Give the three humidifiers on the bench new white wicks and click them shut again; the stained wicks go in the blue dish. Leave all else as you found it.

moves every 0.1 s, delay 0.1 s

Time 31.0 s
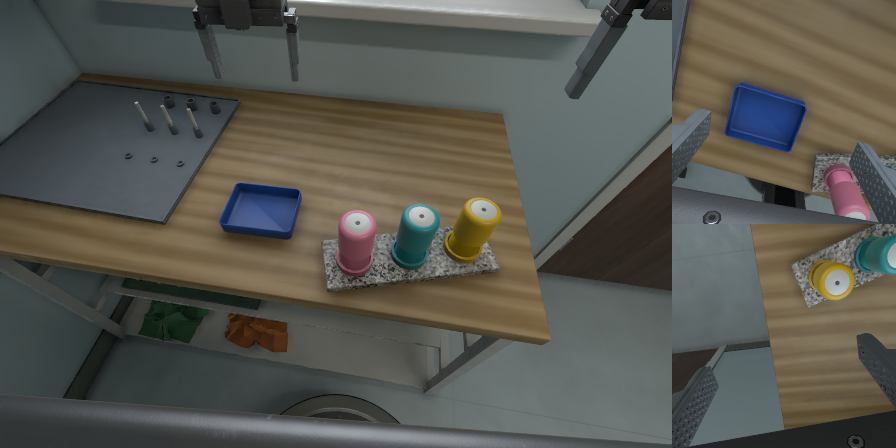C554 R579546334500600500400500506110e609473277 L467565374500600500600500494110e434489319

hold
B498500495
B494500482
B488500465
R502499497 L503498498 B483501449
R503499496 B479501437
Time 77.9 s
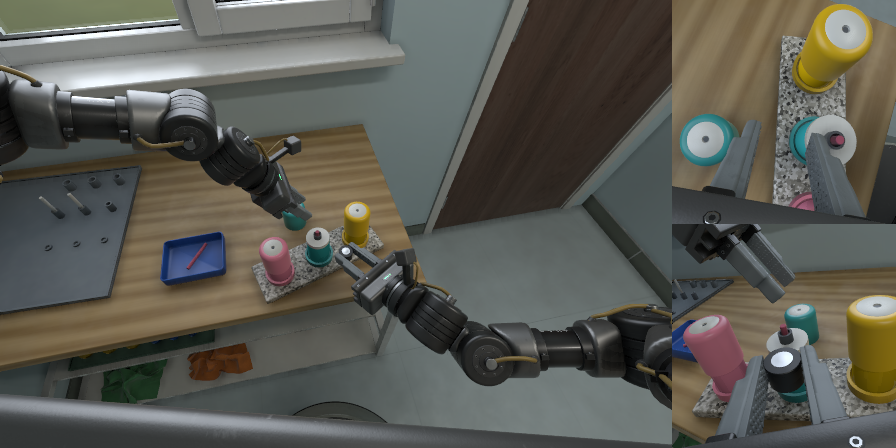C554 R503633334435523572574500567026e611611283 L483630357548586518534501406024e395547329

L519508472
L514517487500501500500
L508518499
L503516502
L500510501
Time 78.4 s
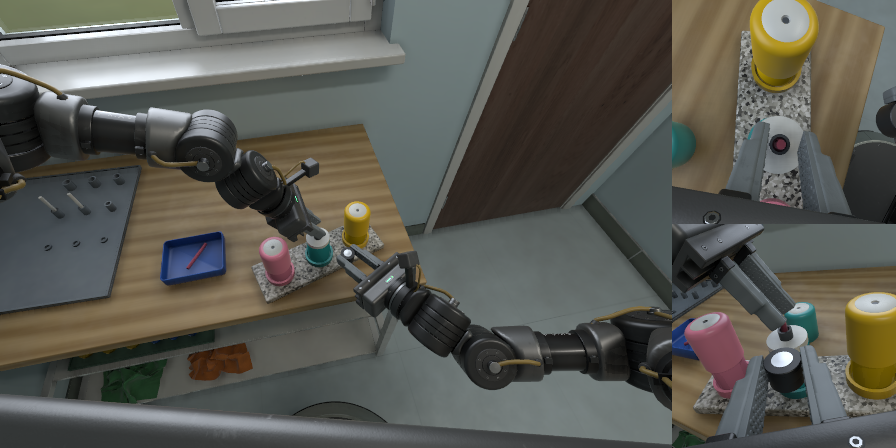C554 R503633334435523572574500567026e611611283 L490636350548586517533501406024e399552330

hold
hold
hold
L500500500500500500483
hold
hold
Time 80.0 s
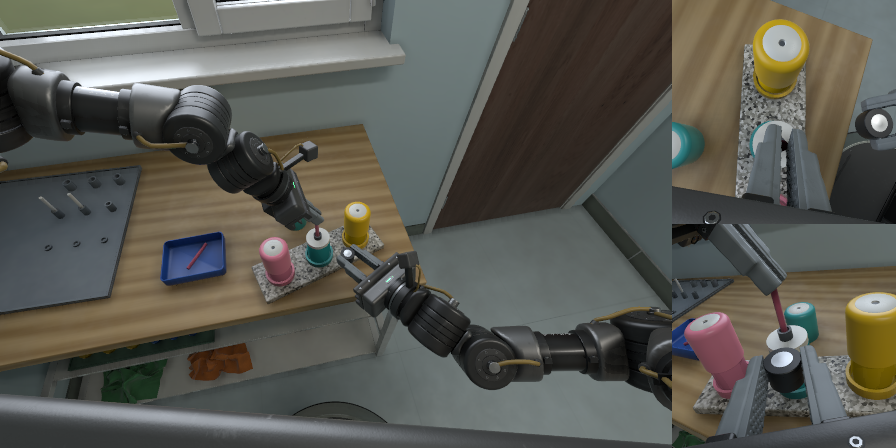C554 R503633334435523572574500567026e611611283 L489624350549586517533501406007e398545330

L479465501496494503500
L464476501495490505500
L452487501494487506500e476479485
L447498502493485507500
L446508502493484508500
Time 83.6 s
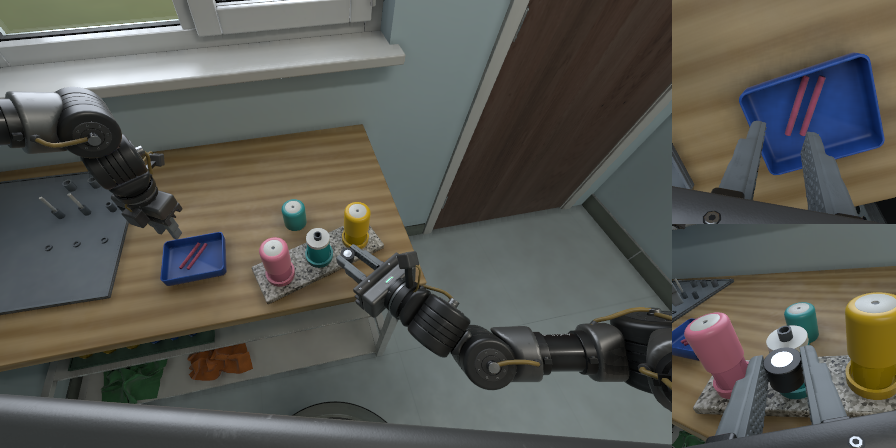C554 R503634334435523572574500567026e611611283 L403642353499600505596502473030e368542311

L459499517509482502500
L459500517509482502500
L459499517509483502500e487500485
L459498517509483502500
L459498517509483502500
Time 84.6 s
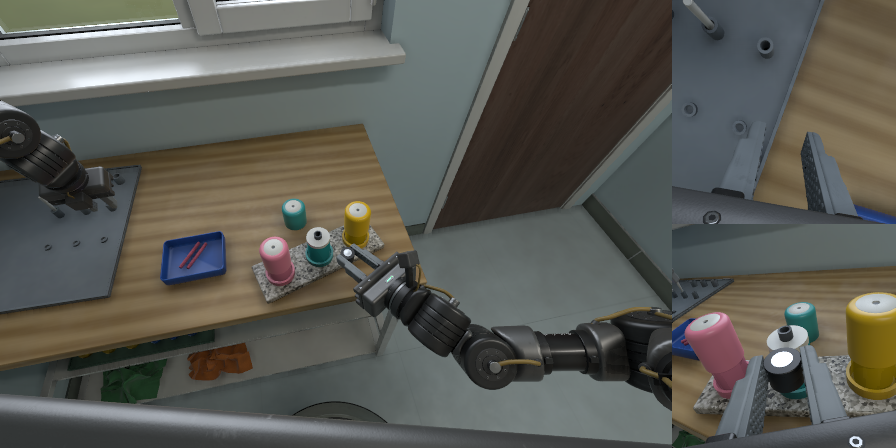C554 R503633334435523572574500567026e611611283 L360640371481593530593507537030e357545298

L459498516510482502500e499505498
L459498515509483502500e501506501
L461498514509484502500
L465498513508486502500
L474499509506489502500
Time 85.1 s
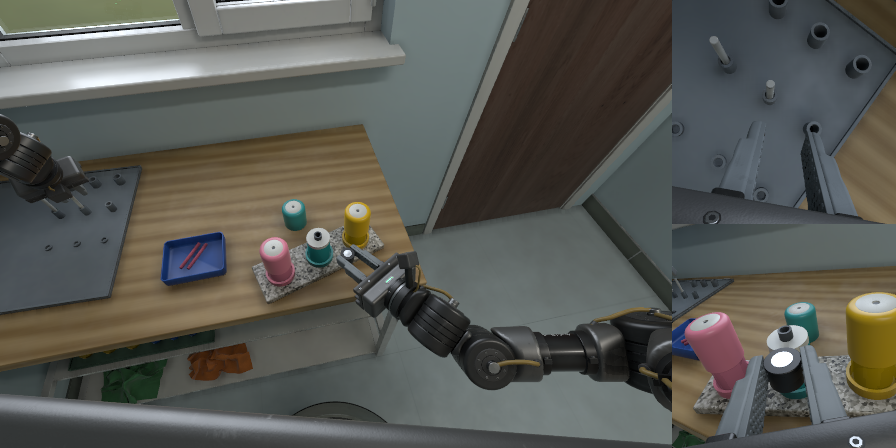C554 R503634334435523572574500567026e611611283 L340640378468587537578501563030e358549298

L485499506504493501500
L493499503
hold
hold
hold
L498503502
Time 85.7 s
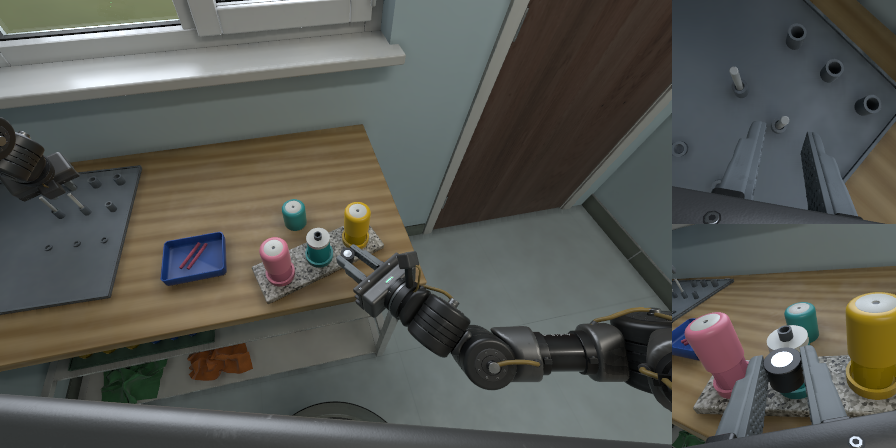C554 R503634334435523572574500567026e611611283 L336640380465586538574500568030e358550299

L496507504500499500496
L494512507
L493515509500500500494
L493514509
L495510506
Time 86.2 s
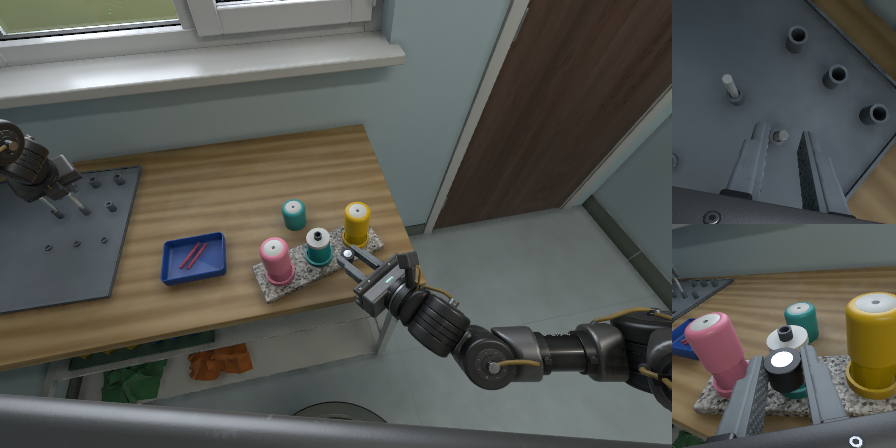C554 R503634334435524572574500567026e611611283 L332646383465586537573500568024e362555304

L497504503
hold
hold
L500500500500500500484
L500500500
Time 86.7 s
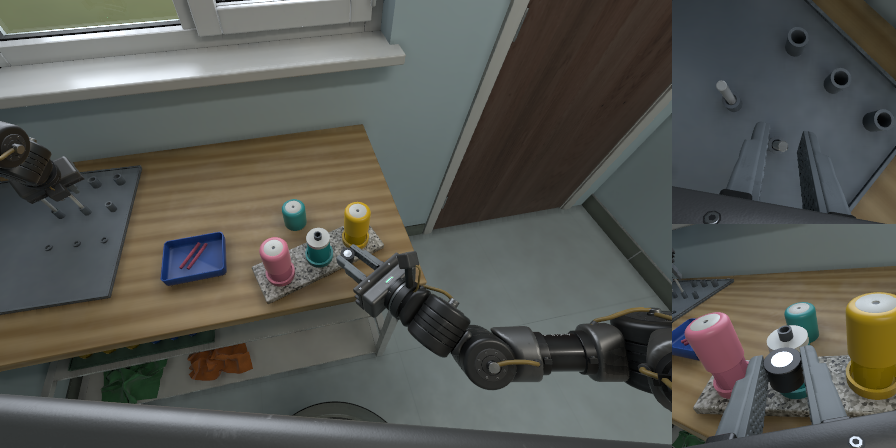C554 R503634334435523572574500567026e611611283 L332647384465586538573500568019e363556305

hold
hold
L500499500500500500497
hold
L500499500
L500494500
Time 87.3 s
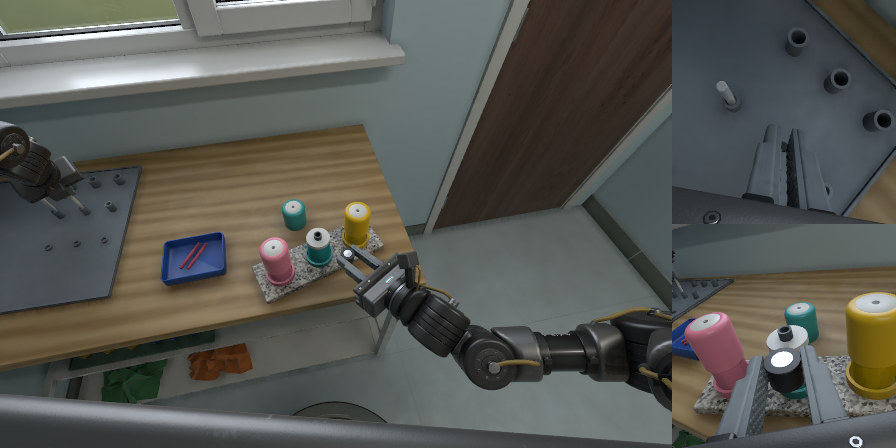C554 R503634334435523572574500567026e611611283 L332647384465586538573500568007e363556305

L500486500
L500475500
L503467499500501500500e492477493
L515466497500505500500
L529471494500510500500
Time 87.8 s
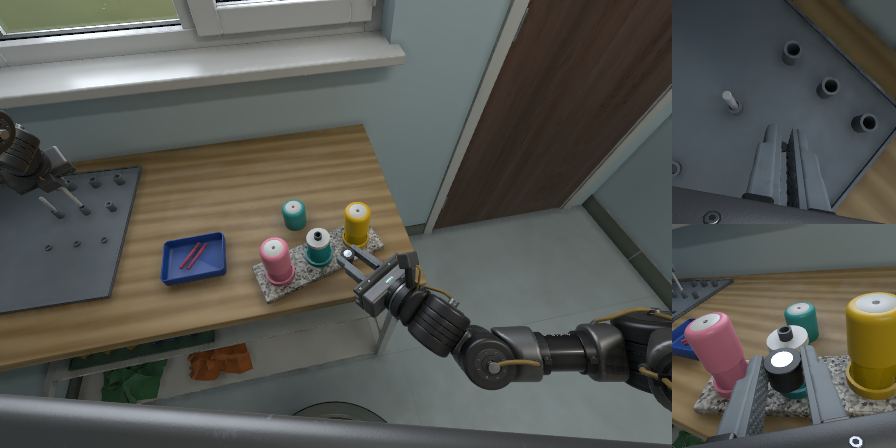C554 R503634334435523572574500567026e611611283 L333636384466586538574500567007e360547301

L541482492500515500500
L549489491500518500500
L553494490500519500500e491493487
L554495490500519500500e494493491
L554495490500520500500e495496494
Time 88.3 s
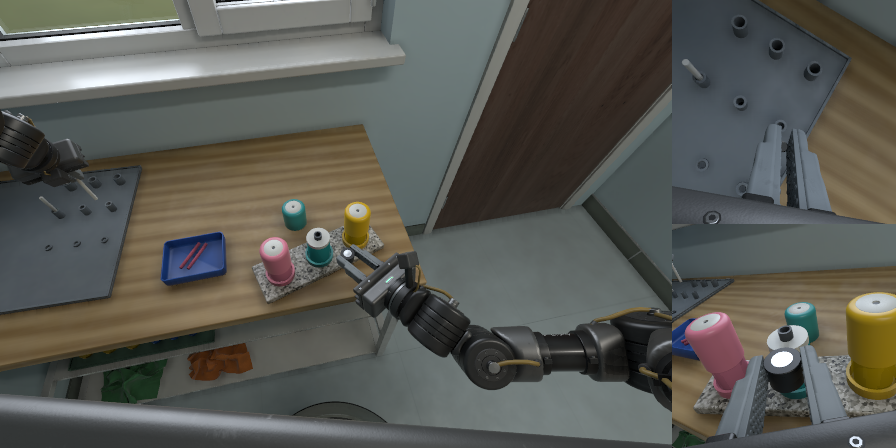C554 R503634334435523572574500567026e611611283 L353628380476586546589500546007e355543294

L554494490500520500500e497497496
L553494490499519499500e500496500
L554494489499519499500e501497501
L555494489500520499500e502497504
L554494489500519500500
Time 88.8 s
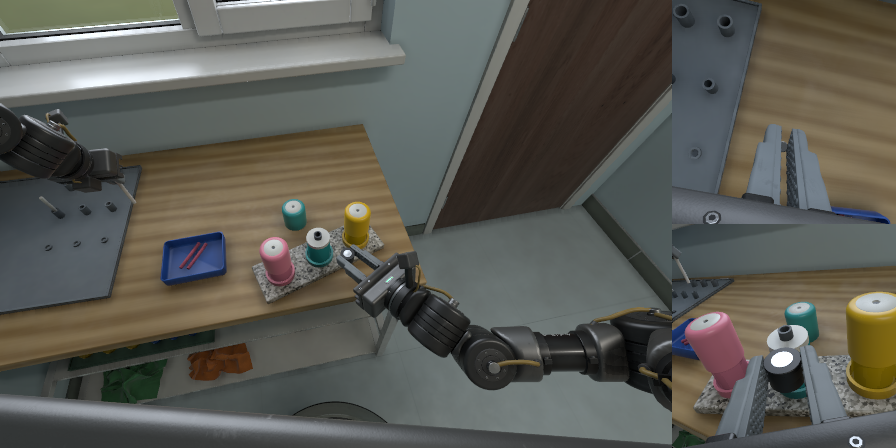C554 R503633334435523572574500567026e611611283 L383625374495586551599500510007e354540293

L554494489500519500500
L554494489500520499500
L554495488499520499500e509495512
L554494488499519500500e513494517
L554493489500519500500e514495518
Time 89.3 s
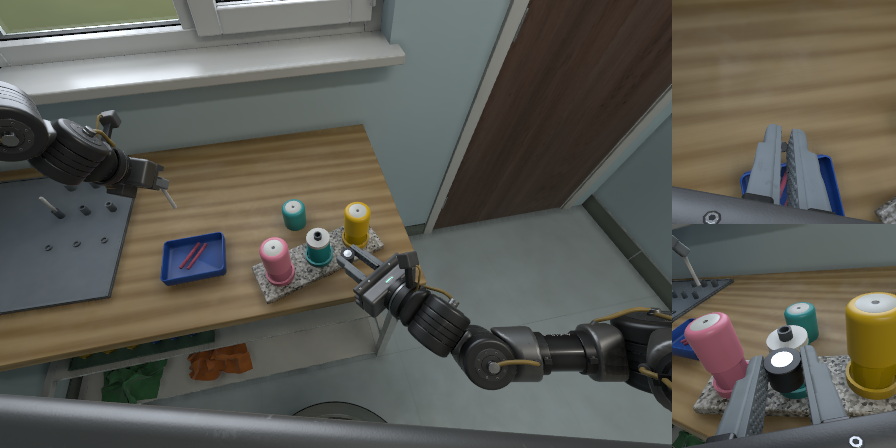C554 R503633334435523572574500567026e611612283 L411622369513586550597500475007e358538299

L553494489500519500500e515495518
L554494488500520499500e518494520
L554494487500520500500
L553494487500519500500
L553493487500519500500
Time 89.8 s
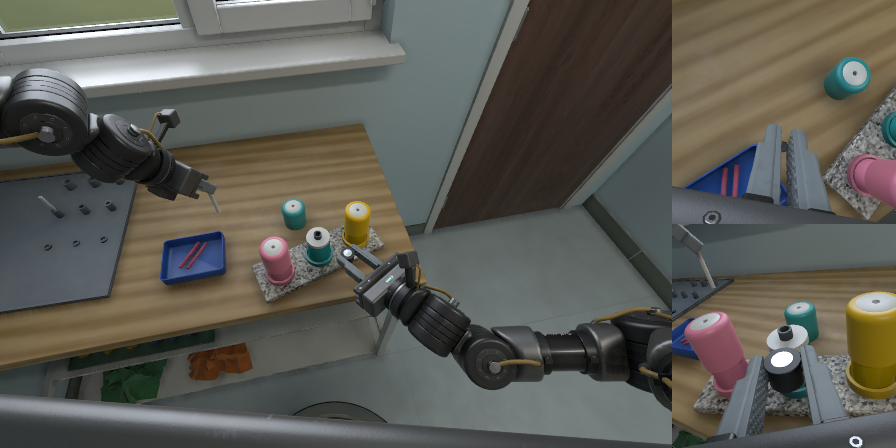C554 R503633334435524572574500567026e611611283 L436618363527586544585500447007e366536307

L553494487500519499500
L553494487500519499500e529494523
L553494487499520500500
L553493487500520500500
L553494486500519500500
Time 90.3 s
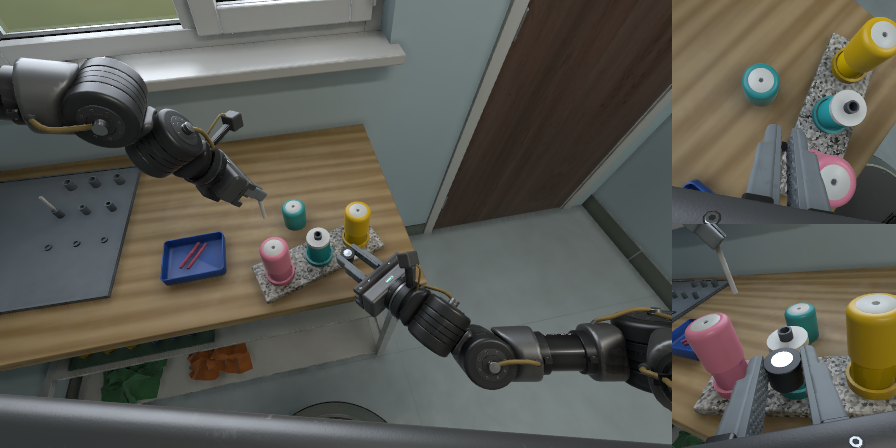C554 R503633334435523572574500567026e611611283 L464616357540586532562500421007e380534319

L550495487500518500500
L543500489500517500500e534499517
L534506491500513499500e525502512
L520511494500508499500e517507508
L507513497
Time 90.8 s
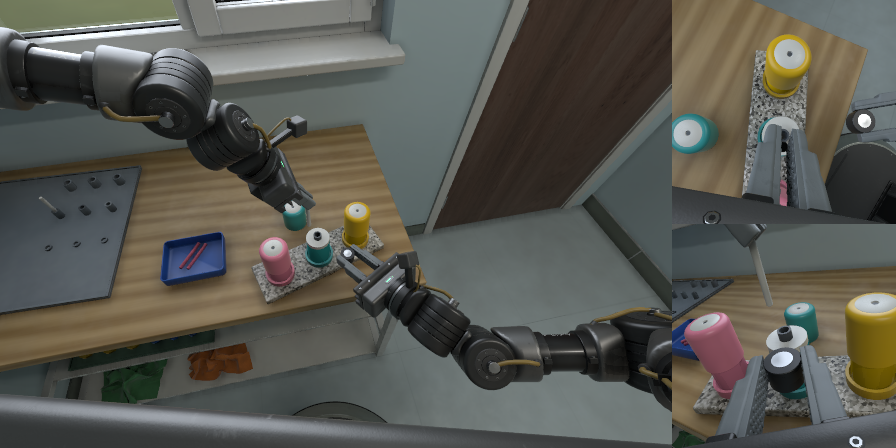C554 R503633334435523572574500567026e611611283 L487615351548586518535500406007e396533329

L501509500
hold
hold
hold
L499503499500500499500
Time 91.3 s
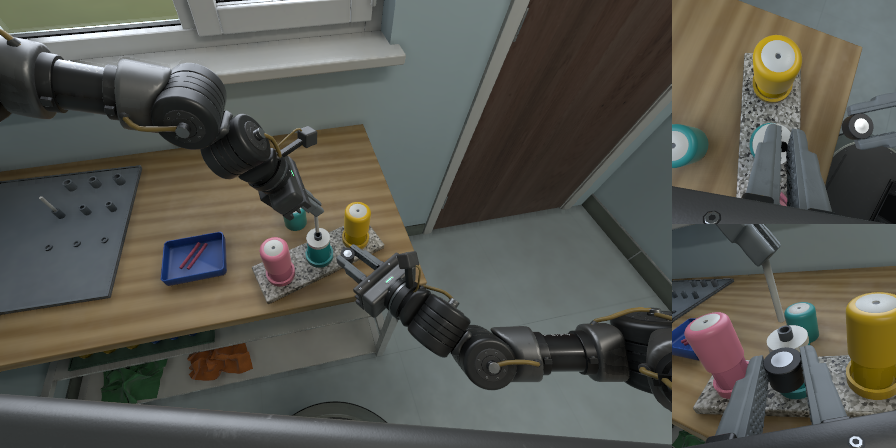C554 R503634334435523572574500567026e611611283 L490619350549586517532500405007e399536330

L499506499501500498500
L499511499
L499516500
L500523500
L500528500
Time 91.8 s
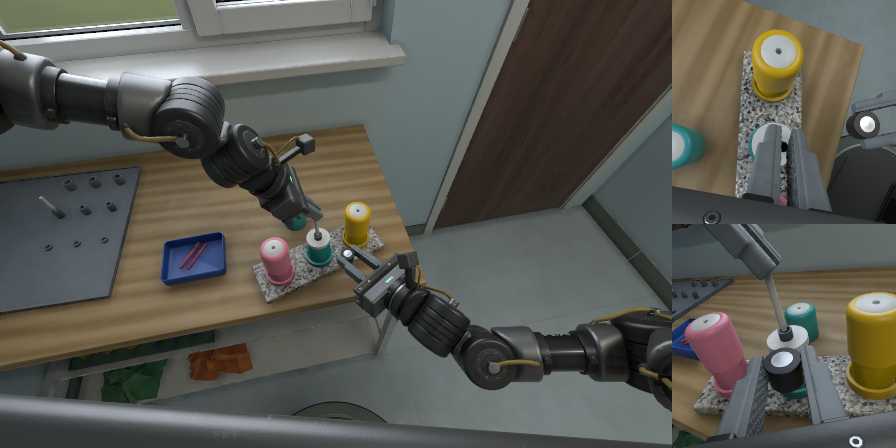C554 R503634334435524572574500567026e611611283 L489623350550585517532500405007e397540330

L500529500
L500526500
L500519500
L500513500e500508500
L500507500e500503500
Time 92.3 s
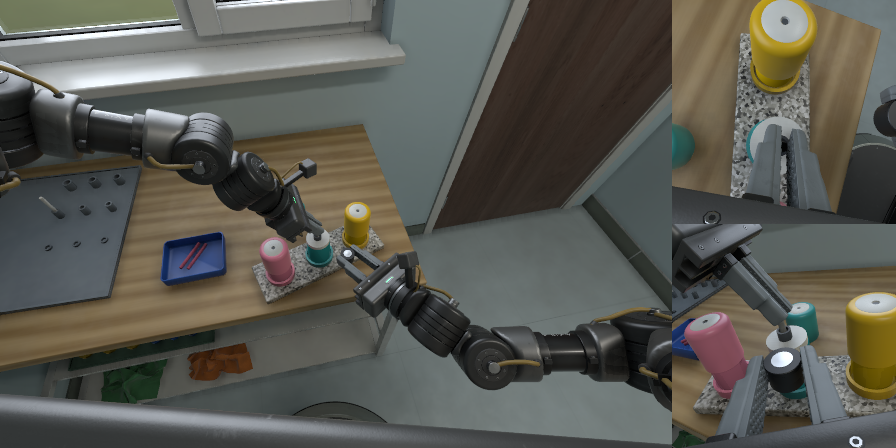C554 R503634334435523572574500567026e611611283 L489637350551585517532500405007e398552330

hold
hold
hold
hold
L500499500500500500517
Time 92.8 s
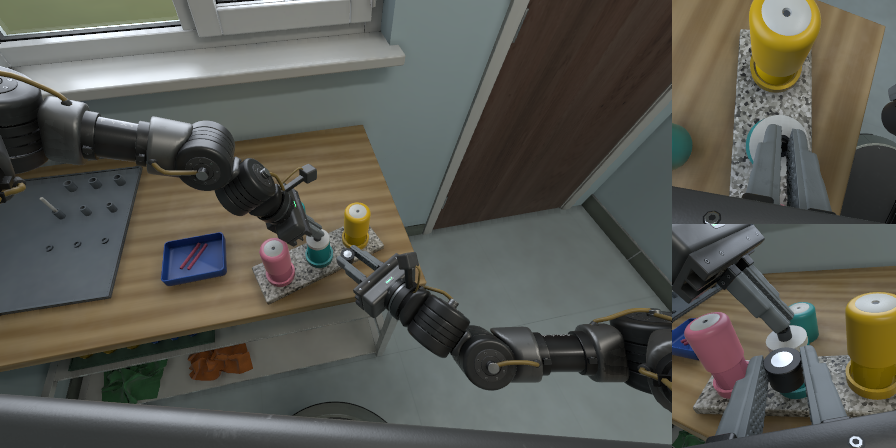C554 R503634334435523572574500567026e611612283 L489639350551585517532500405007e399552330

hold
hold
hold
hold
hold
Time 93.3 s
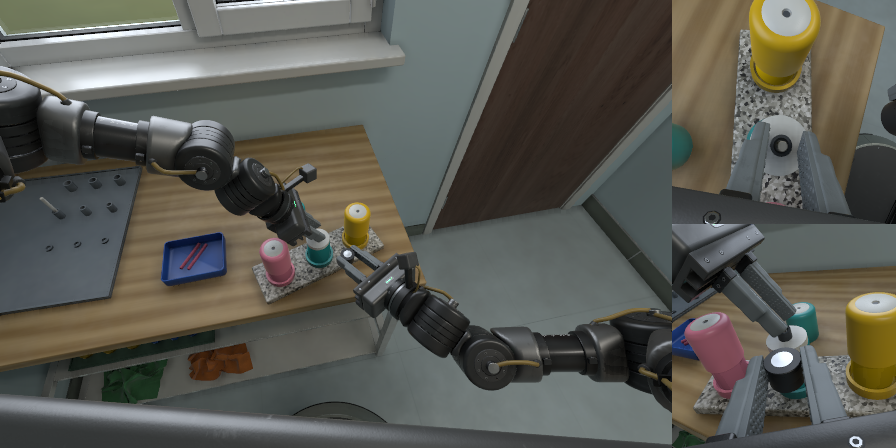C554 R503634334435523572574500567026e611612283 L489639350551585517532500405024e399552330

R498499502 L499498499
R494498506 L496494498
R487496514 L490488502500499500507
R479494523 L483483508
R473492529 L479489519500499500523
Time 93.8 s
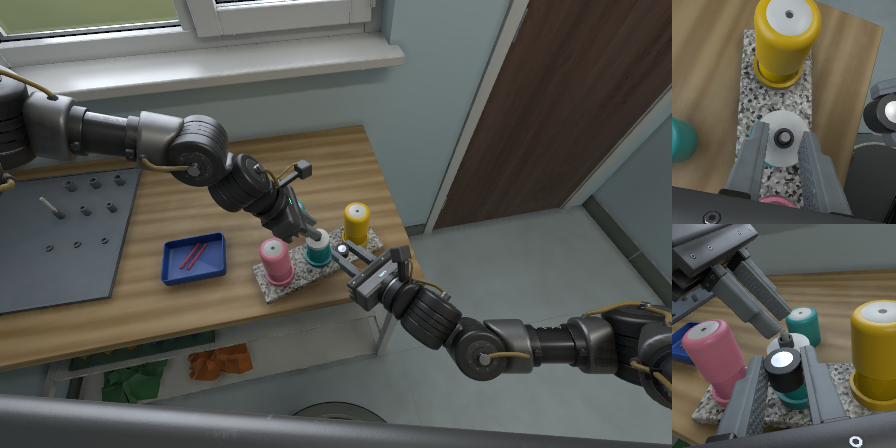C554 R499633338435523572574500567026e609611285 L486635351550585518533500406030e396550329

R471492530 L477504531499498501500e491498496
R476493527 L477518539499498501519e498504499
R485495519e485493519 L477525539500498501500
R492497510e492494511 L480525536500498501514
L482522532500498501500
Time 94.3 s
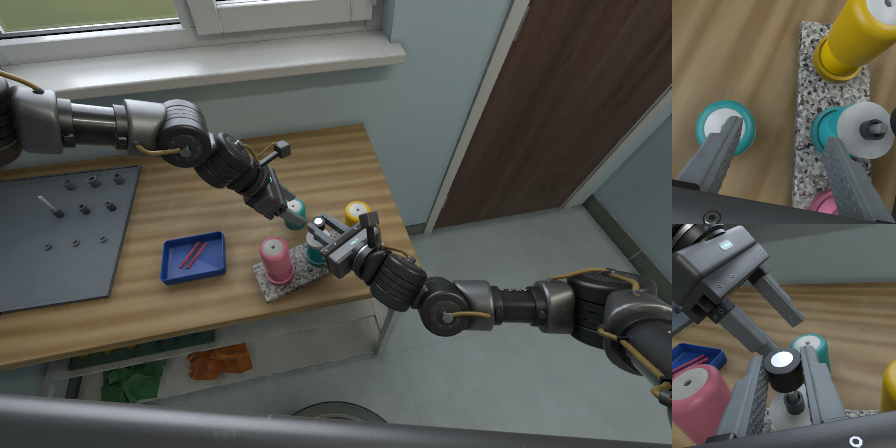C554 R488629350435523572574500567026e598608296 L475640367549585518536500407071e393549327

L485518524500498501504
L490512517
L495507509
hold
hold
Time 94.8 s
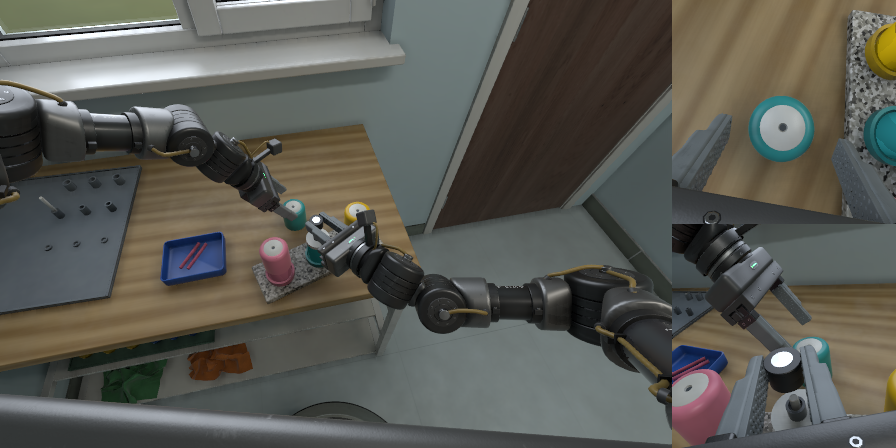C554 R487629351435523572574500567026e597608298 L469647377548586519538500407080e395555328

hold
hold
R500506500 L501504501
R500512500 L503509502
R500515499 L506516502
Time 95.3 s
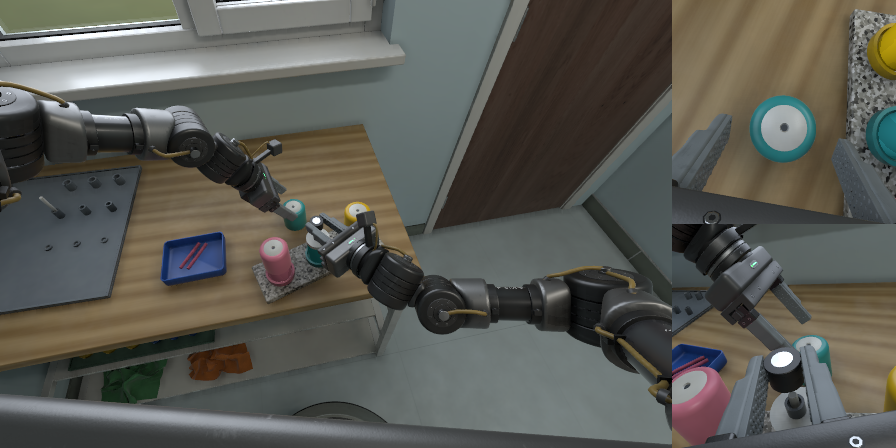C554 R487631351435523572574500567026e596609297 L470649377548586519538500407080e396556329

R500515499 L507521502
R500514499 L508525502
R500512500 L507524503
R500509501 L506519503
R501507501 L504512502
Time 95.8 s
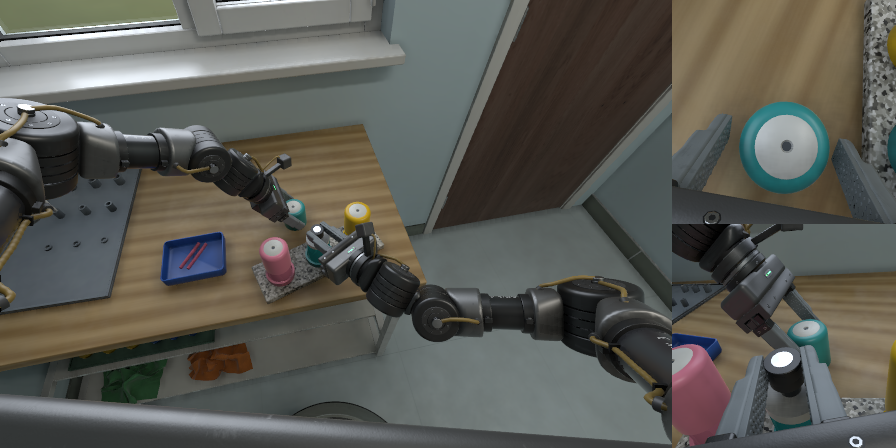C554 R487638351435523572574500567026e595611295 L473659379548586519538500407080e401563329

L503506500
R500501500 L501501500
hold
hold
hold
R500500500500500500524 L500500500500499500460
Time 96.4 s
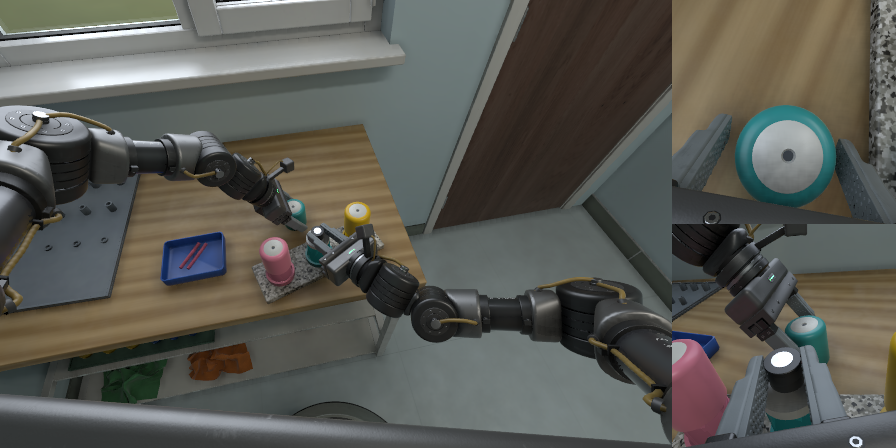C554 R487639351435523572574500567026e595612295 L474662379548586519538500407080e404566330

L500500500500499500460
L500500500500500500460
L500500500500500500460
L500500500500500500490
L500500500500500500490
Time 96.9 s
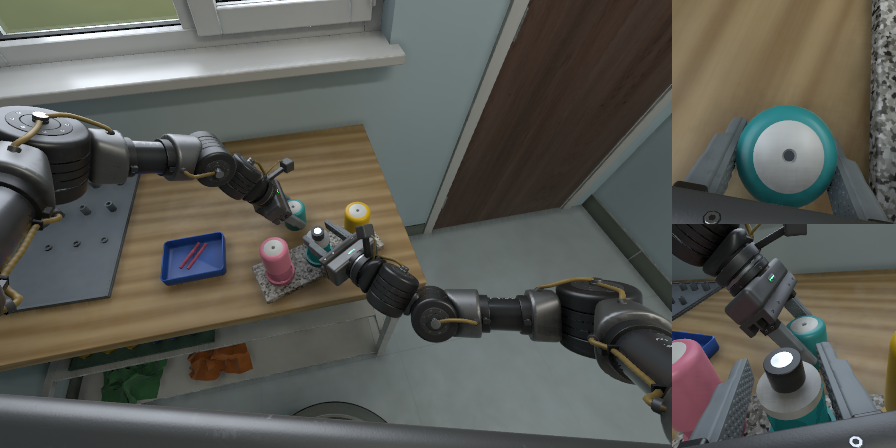C554 R487639351435523572574500567050e595611294 L474662379547586520539500408057e403566330

R502499498 L500497500500500500490
R505497494 L500491500
R512496487 L501480498e495484502
R521495478 L503467494500501500500e490475501
R531498475500502500508 L507458488e489470501
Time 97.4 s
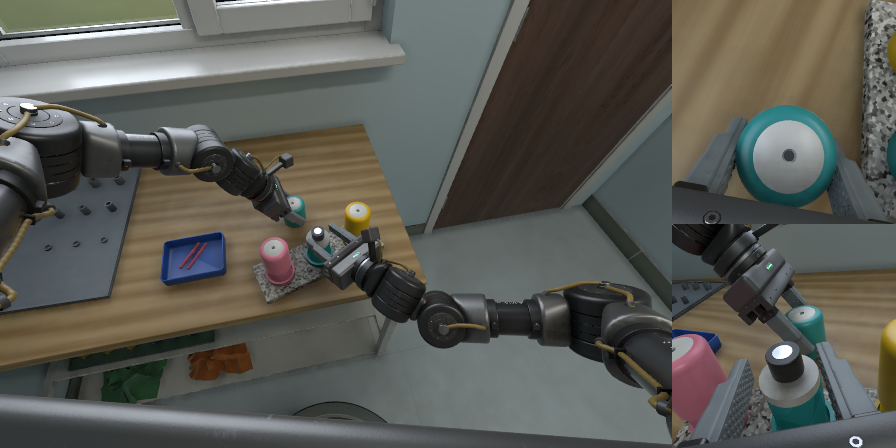C554 R491638347435524572574500567050e598611293 L474656378548586520539500408057e402563329

R539504478501504500500 L511453482500502500500
R540513493501505501514 L514452477500502500500
R536523513501505501500 L515452476500502500500
R530528526501504500504 L517458472499502500500e496471500
R526528527500504500500 L521468466499503500500e501476501
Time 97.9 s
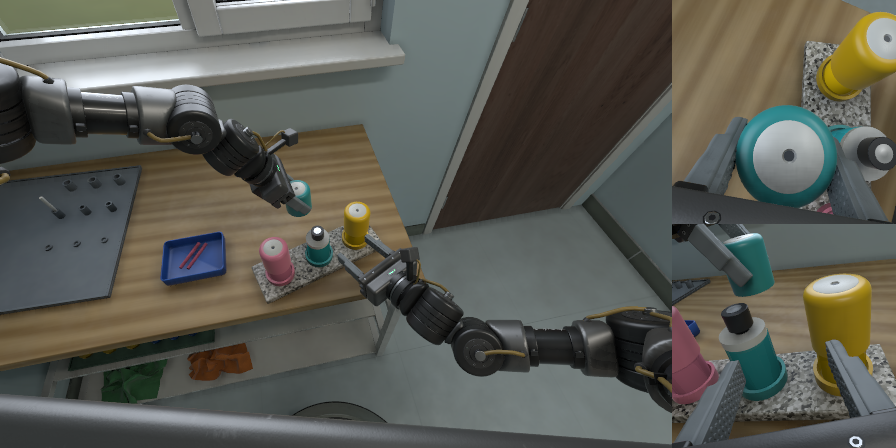C554 R509644345440522577579500562068e610612283 L480632369548586519536501407057e396548330

R521522522 L523481462e508487503
R514515514500502500500 L523494462500502500500e510497504
R508508507 L518505470
R502503503500501500500 L509512484
R500500501 L503512495
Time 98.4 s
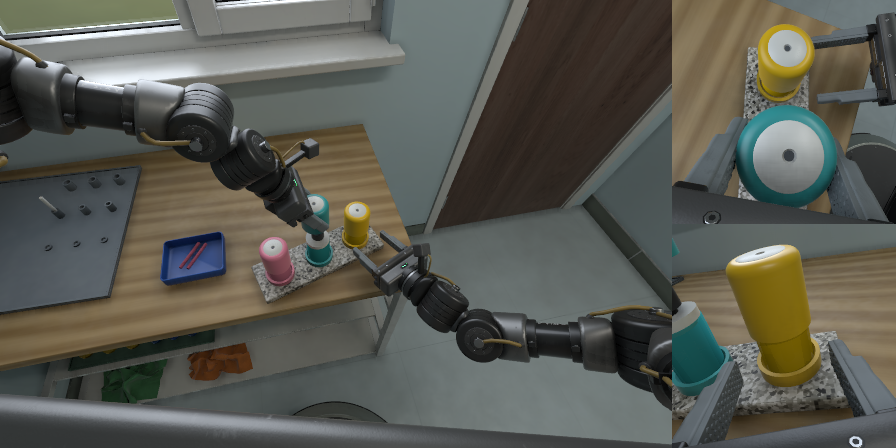C554 R517652353443522579581500559068e611611283 L490627351548586517533500406057e400542331

hold
hold
hold
L500505500
L499512500
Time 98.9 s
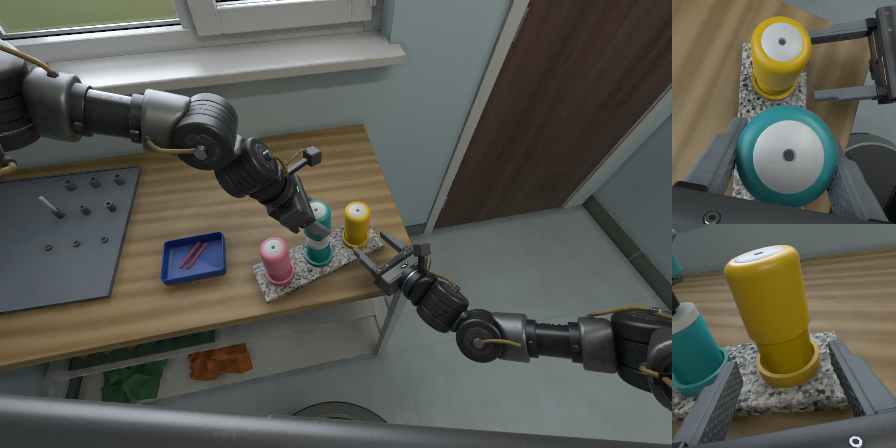C554 R517652353443522579581500558068e611611283 L491630351549586517533500406057e400545331

L499516500
L500517500
L501518500
L500519500
L500520500e503512500
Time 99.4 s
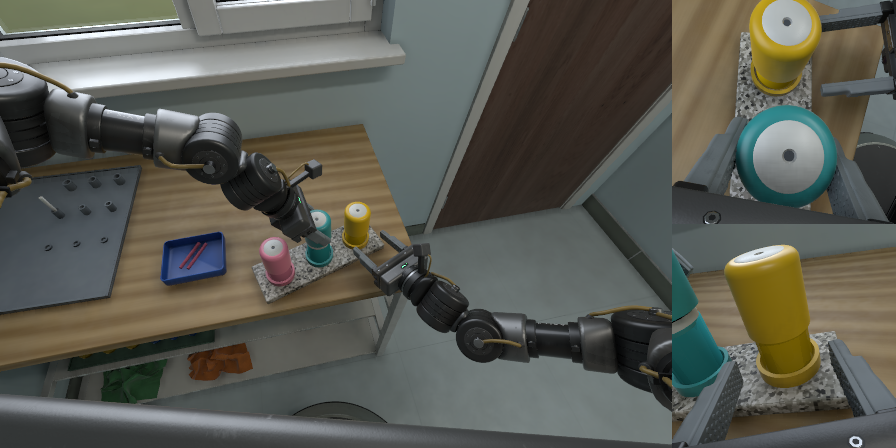C554 R517652353443522579581500558068e611611283 L491639351548586517533500406057e401552331

L500521500
L500518500
L501514501
L502513503
L503516504
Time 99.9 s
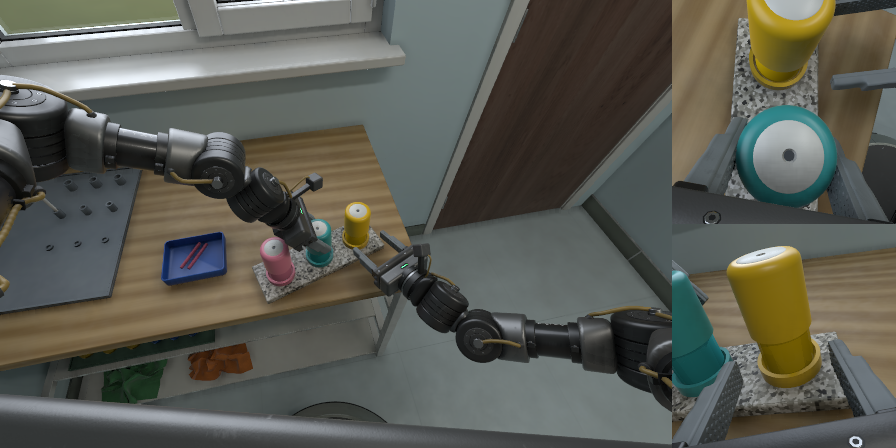C554 R517652354443522579581500558068e611612284 L491646352549586517533500406057e403557332

L503517504
hold
hold
hold
L502513503
L501509502
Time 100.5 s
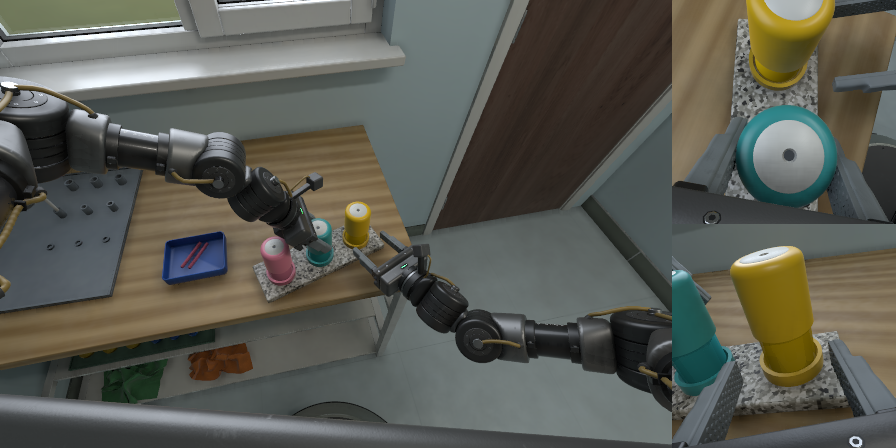C553 R517652354443522579581500558068e611612284 L491646352549585517533500406057e403557332

L501506501
L500502500
L500501500
L500499500
hold
